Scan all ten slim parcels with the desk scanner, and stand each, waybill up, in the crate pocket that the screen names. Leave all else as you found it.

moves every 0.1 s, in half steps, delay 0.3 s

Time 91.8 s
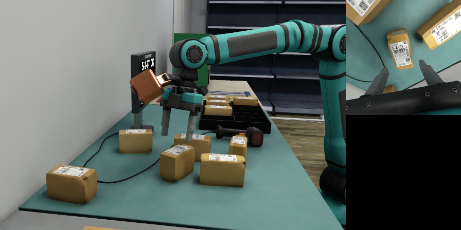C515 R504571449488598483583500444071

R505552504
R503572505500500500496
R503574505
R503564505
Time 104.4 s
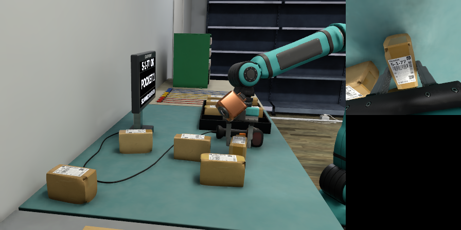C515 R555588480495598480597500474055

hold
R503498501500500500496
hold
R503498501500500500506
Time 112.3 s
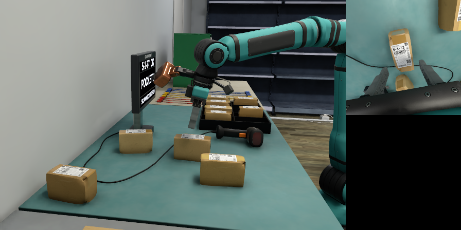C515 R517571485479598503486500401071

R502496503
hold
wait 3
R503526501500502500496
R502552499
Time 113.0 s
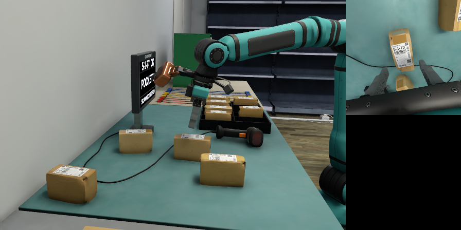C515 R517571485479598503486500401071

R502574499500500500496
R500574500
R500564500
R502550499
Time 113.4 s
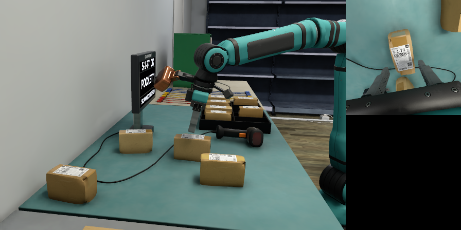C515 R517576485480598503486500401063

R502530499
hold
hold
R501498502500500500496
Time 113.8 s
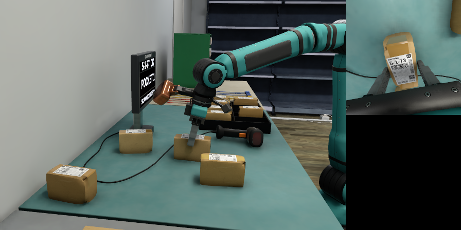C515 R517587485480598503486500401063

hold
R503498501500500500496
R503496501
R503496501500500500496
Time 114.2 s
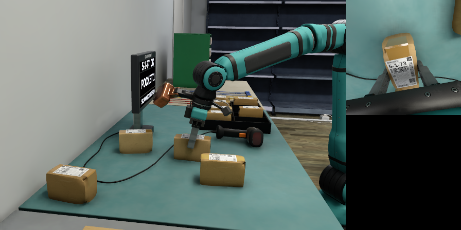C515 R517588485480598503486500401059

hold
R503498501498500501496
hold
hold
R503498501500500500500
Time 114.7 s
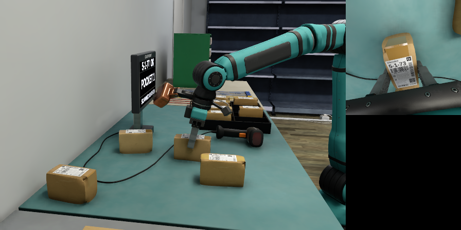C515 R517588485480598503486500401056

hold
R503498501500500500506
hold
R504478502
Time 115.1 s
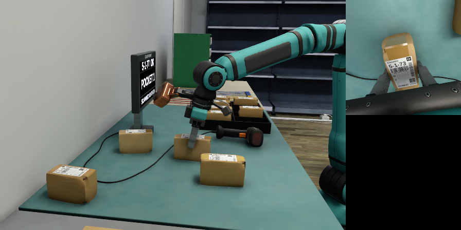C515 R517588485479598503486500401056

R504444502
R509406513
R517380529
R531378554
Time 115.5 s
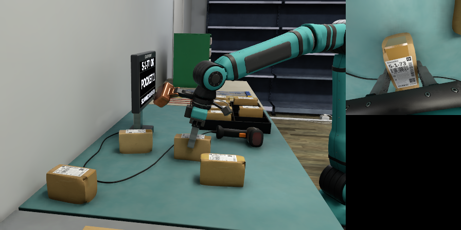C515 R517587485480598503486500401056

R545392578
R556418599
R566442614
R572466623
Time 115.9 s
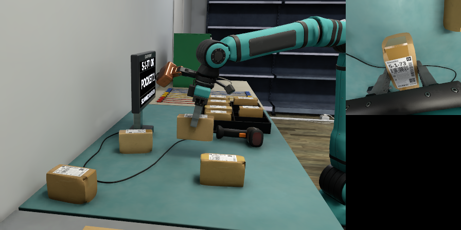C515 R520569490479598503486500401056

R572482627
R572492627
R574496629
R574498629
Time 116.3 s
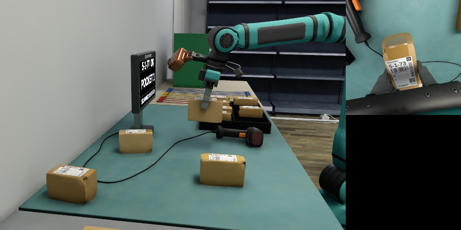C515 R530560509479598502486499401056

R574496629
R574498629
R574498629
R574498629
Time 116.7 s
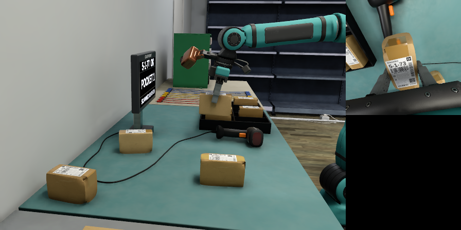C515 R540560527479598502486499401056

R574498629
R574498629
R574498629
R574498629
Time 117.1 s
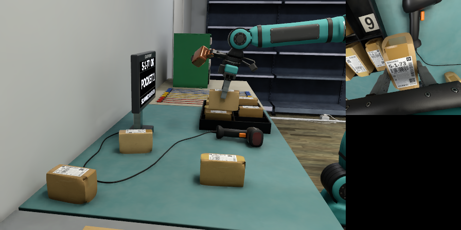C515 R552560549479598502486499401056

R574496629
R574498629
R572498630
R572498630
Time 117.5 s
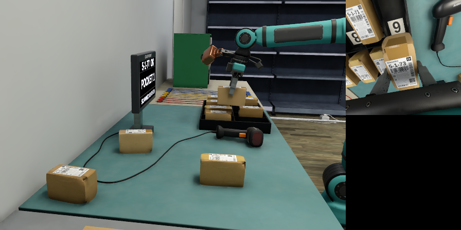C515 R565560573479598502486499401056

R572498630
R574500629
R574502629
R571506626
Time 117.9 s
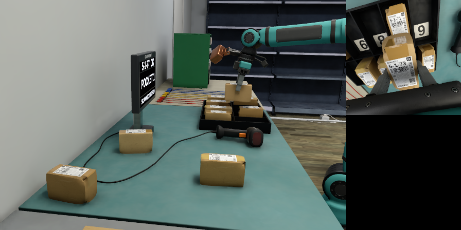C515 R575560591479598502486499401056

R567512619
R559520603
R545532578
R529532551
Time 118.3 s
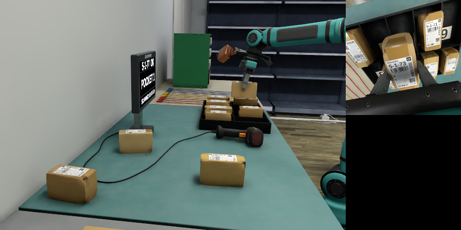C515 R588561615479598502486499401056

R515522526
hold
hold
hold
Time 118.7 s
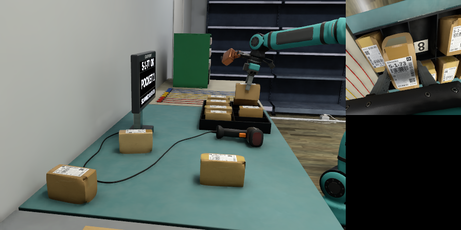C515 R595565627479598502486499401056

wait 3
R499498496
hold
hold
R501496497
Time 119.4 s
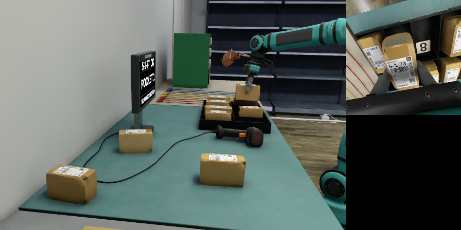C515 R596566628479598503486500401056

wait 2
R503530498
R505564497
R505590497
R505592497
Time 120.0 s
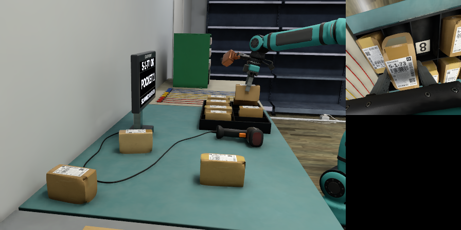C515 R595567628479598503486500401056

R504578495
R504558495
R504532495
R503514498500500500510
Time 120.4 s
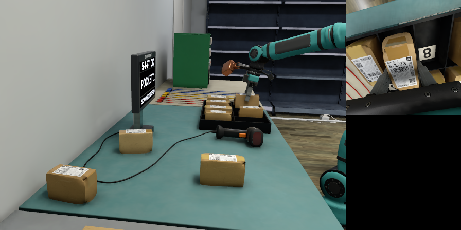C515 R596581628479598502486500401056

R502502499500500500509
R502500499
hold
hold
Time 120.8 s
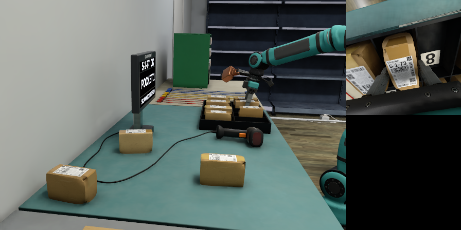C515 R596587627479598503486500401066

hold
R501456497
R498418489500500500506
R488400457
R476416420
R464448387
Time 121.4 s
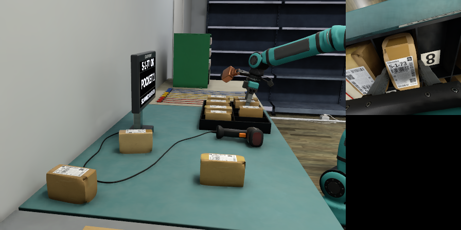C515 R596586628480598502486499401065

R458474372
R455490364
R456496361
R455498360
